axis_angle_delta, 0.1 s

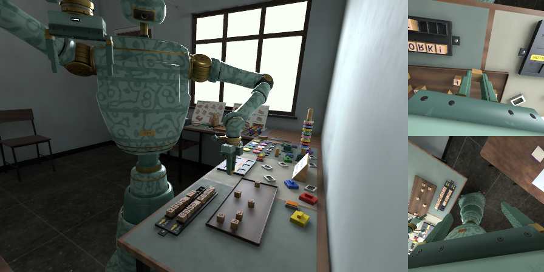R 385 -147 469, 0 0 -100, 0 -100 0, 110. L 237 348 91, -1 1 -100, -61 79 1, 21. Base. Camera 965 6 437, -93 27 -24, 27 96 4

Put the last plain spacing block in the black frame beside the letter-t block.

right position: 0.0 0.0 0.0
left position: 0.9 -3.8 0.1; rotation: -0.02 0.01 -1.00 19.0; gripper: 1.1
